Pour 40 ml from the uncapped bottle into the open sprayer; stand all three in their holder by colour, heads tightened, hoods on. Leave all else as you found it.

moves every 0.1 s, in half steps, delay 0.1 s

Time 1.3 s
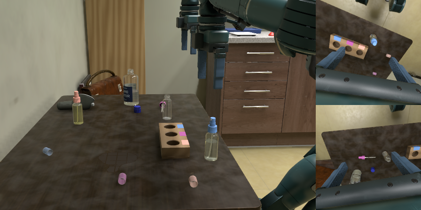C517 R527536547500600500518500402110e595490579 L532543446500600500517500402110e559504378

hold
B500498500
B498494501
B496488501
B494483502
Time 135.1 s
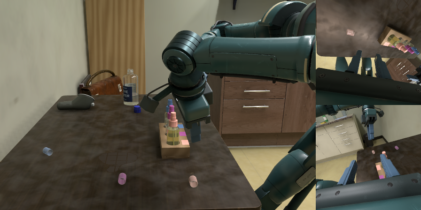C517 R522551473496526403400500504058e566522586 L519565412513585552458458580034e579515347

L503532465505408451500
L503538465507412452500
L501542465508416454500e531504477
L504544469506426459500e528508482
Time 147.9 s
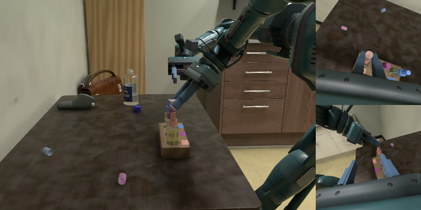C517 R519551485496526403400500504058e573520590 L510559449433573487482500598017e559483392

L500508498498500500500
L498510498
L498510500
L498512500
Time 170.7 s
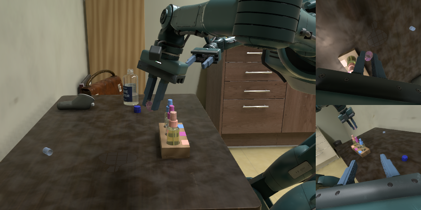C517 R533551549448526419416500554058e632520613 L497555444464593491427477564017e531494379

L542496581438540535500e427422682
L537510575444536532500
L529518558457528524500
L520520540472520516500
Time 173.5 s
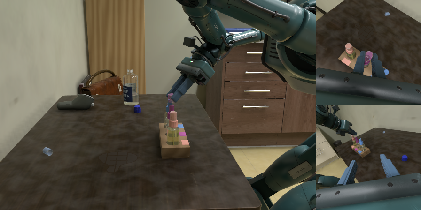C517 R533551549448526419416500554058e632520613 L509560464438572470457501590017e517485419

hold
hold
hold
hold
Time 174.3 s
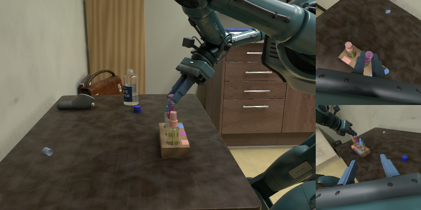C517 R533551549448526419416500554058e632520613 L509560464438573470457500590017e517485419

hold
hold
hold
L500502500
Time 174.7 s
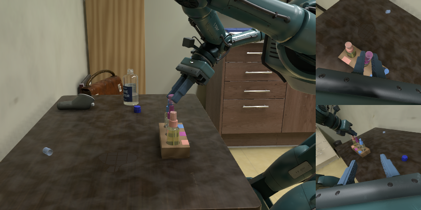C517 R533551549448526419416500554058e632520613 L509560464438573470457500590017e517485419

L500506500
L500510498500500498500
L498510498
L498510500
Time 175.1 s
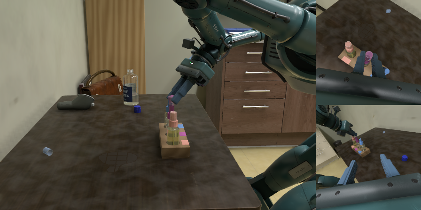C517 R533551549448526419416500554058e632520613 L509561464438573470457501590017e517486419

L500510500
L500508500
hold
hold
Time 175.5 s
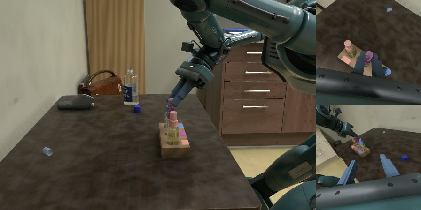C517 R533551549448526419416500554058e632520613 L509563464439573470457501590017e516487419

hold
hold
hold
hold
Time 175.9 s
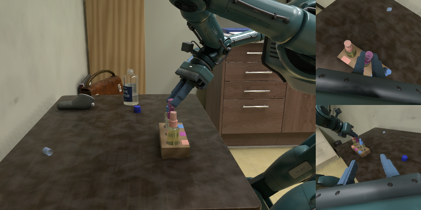C517 R533551549448526419416500554058e632520613 L509563464439573470457501590017e516487419

L500502500
L498504498
L498506498
L498508500
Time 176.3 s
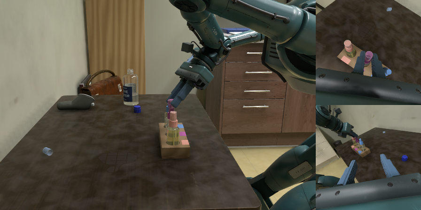C517 R533551549448526419416500554058e632520613 L509563464439573470457501590017e516487419

L500508500
L500508500500500502500
L502506498509500509500
L504504497516498516500e500502498
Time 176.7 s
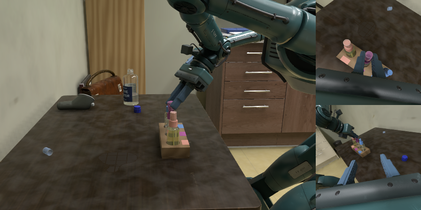C517 R533551549448526419416500554058e632520613 L509565464438573470457501590017e516488420

L504502499512498525500
L504500501502498528500
L505500503490498528500
L505498503481498521500
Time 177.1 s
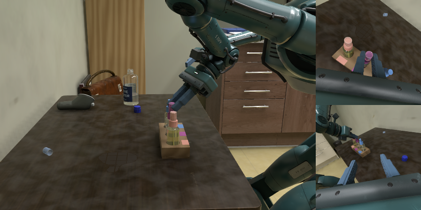C517 R533551549448526419416500554058e632520613 L509565464427563474457487590017e515490427

L503500504473498512500
L500500502472498502500
L498500502474500490500
L496502501481500481500
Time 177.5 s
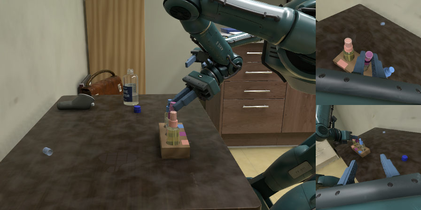C517 R533551549448526419416500554058e632520613 L510565464422552464457498590017e515492436

L496502501490498475500
L498502500500498474500e501488465
L498502498509500477500
L497500496516500484500
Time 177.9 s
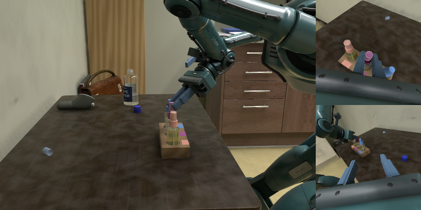C517 R533551549448526419416500554058e632520613 L509565465432561459457512590017e515490433

L499500496521498491500
L500500498524498499500
L500500498522498509500
L502502498514498514500
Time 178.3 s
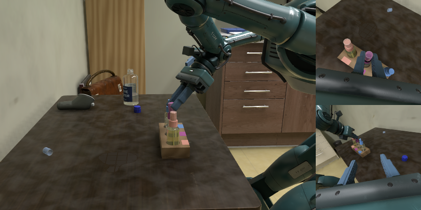C517 R533551549448526419416500554058e632520613 L509565464437571468457503590017e515489423

L502502500498500514500
L503500504484502512500
L500502502483500509500
L500504500
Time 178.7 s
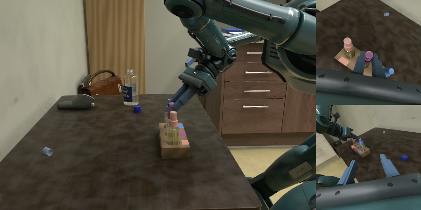C517 R533551549448526419416500554058e632520613 L509565464430565469458498591017e515490426

hold
hold
hold
hold
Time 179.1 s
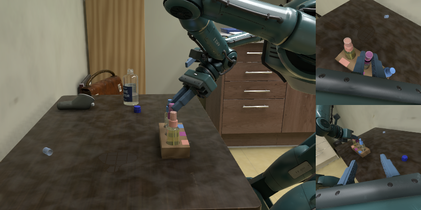C517 R533551549448526419416500554058e632520613 L509566464430562466457501590017e515491429

hold
hold
hold
hold
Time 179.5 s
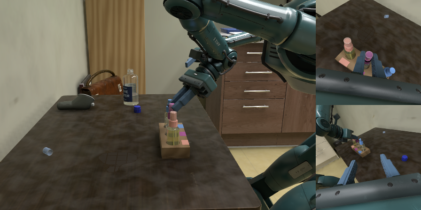C517 R533551549448526419416500554058e632520613 L509566464430562466457501590017e515491429

hold
hold
hold
L500504500
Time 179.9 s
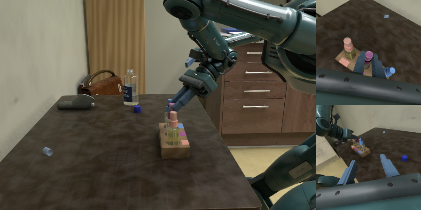C517 R533551549448526419416500554058e632520613 L509566464430562466457501590017e515491429

L500510500e499500504
L500512500e499502506
L500512500e499502504
hold
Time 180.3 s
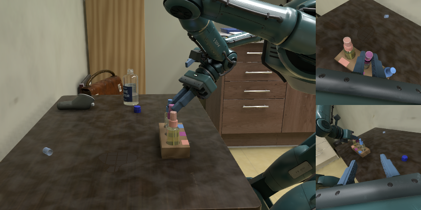C517 R533551549448526419416500554058e632520613 L509567464429562466457500590017e515491430

hold
L502504500
L502498500
L500492500
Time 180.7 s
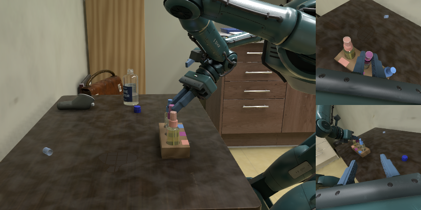C517 R534551549448526419416500554058e632520613 L509567464429562466457501590017e515491430

L500490500
L500492500
hold
hold
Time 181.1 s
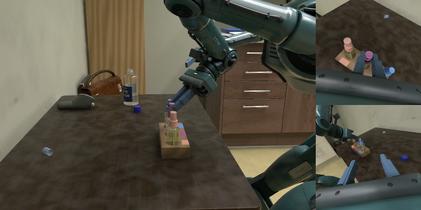C517 R533551549448526419416500554058e632520613 L509565464430563466457501590017e515490429

hold
hold
hold
hold
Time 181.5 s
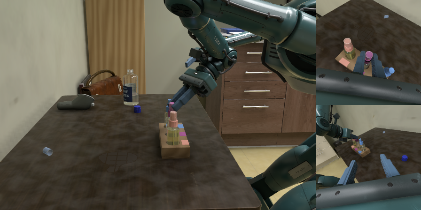C517 R533551549448526419416500554058e632520613 L509565464430563466457501590017e515490429

hold
hold
hold
hold
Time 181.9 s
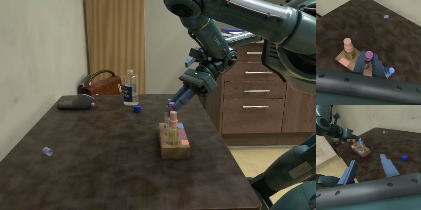C517 R533551549448526419416500554058e632520613 L509565464430563466457501590017e515490429

hold
hold
hold
hold
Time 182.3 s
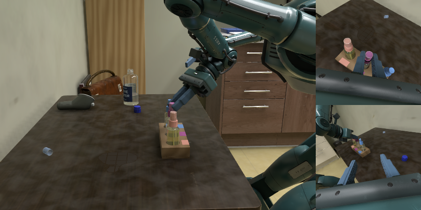C517 R533551549448526419416500554058e632520613 L509565464430562466457501590017e515490429

hold
hold
L500502500
L502504500
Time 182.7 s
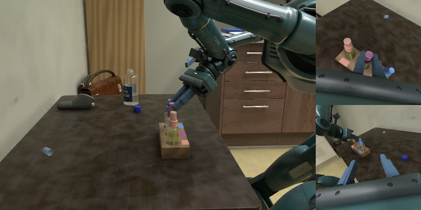C517 R533551549448526419416500554058e632520613 L509565464430562466457501590017e515490429

L502506500
L500506500500500500523
hold
hold
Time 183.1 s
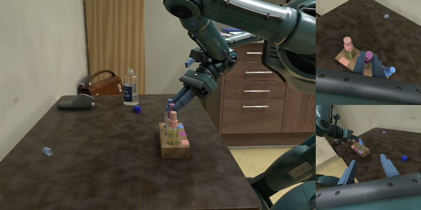C517 R533551549448526419416500554058e632520613 L510566464430562466457501590020e515491430

hold
hold
hold
L502498500
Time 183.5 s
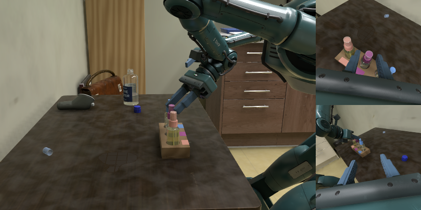C517 R533551549448526419416500554058e632520613 L509567464430563466457501590040e515491430

L507490503
L511476506502500498496
L512454512505494493500
L509438517512484488500e519450477
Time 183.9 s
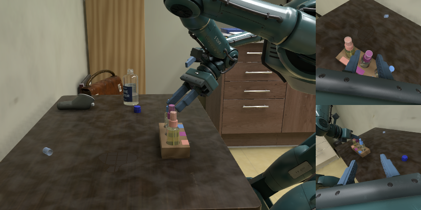C517 R533551549448526419416500554058e632520613 L511564465430563467457500590038e515490429

L498438525527470478500e525444460
L485446533540456468500e516468443
L465468537551446460500e503508435
L447490540559438459500
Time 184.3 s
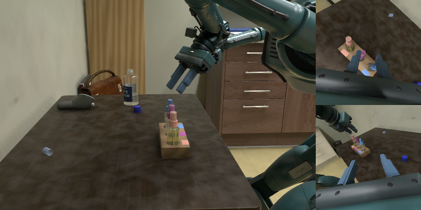C517 R534551549448526419416500554058e632520613 L511552470447578467440493579036e519481422

L427506539565432462500
L410514535566430470500
L394520521566428478500
L384524509562430485500
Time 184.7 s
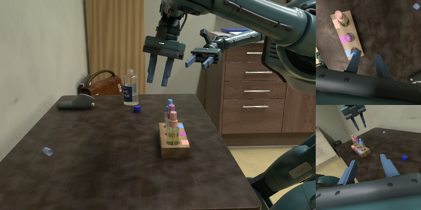C517 R533551549448526419416500554058e633520613 L497552478483598491408487537036e517490409

L379526489557434490500
L379528475550440497500
L381530459543444502500
L385532446537446505500e512534460
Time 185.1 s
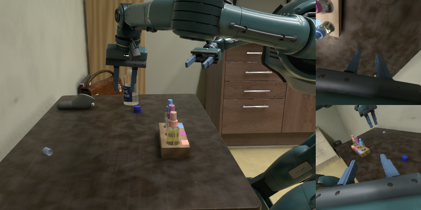C517 R533551549448526419416500554058e633520613 L469557477486595528402492480036e518504397

L392536435533450507500
L398542426530452510500
L408550420524456511500
L418556419520460511500
